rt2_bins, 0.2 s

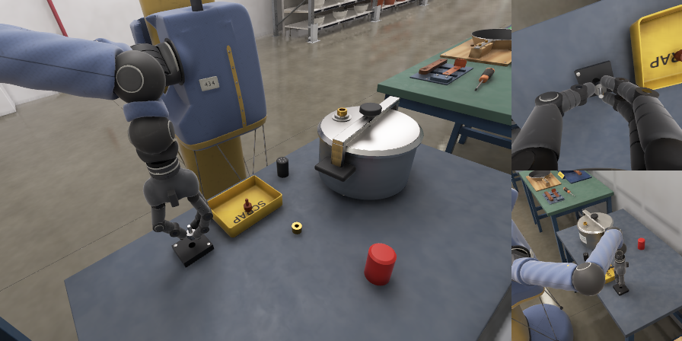R 609 -350 830, -1 0 -100, 21 98 0, 9, tips 0 -14 175, 15 16 177, -15 20 177. Base. Camera 1106 -405 1322, -72 37 -59, 52 85 -10

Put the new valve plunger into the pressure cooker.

0 127 149 137 130 121 134 255 128 128 128 128 128 128 128 128 128 128 128 128
